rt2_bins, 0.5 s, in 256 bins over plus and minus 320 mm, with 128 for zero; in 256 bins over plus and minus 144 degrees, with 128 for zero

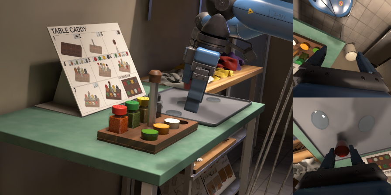R 452 -506 82, 18 -6 -98, 29 96 0, 46. L 267 238 174, 17 3 -98, -12 99 0, 94. Base. Camera 47 1284 422, 30 -93 -23, -94 -32 8

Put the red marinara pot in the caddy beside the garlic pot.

0 118 183 133 128 128 137 137 128 128 128 128 128 128 0 128 128 128
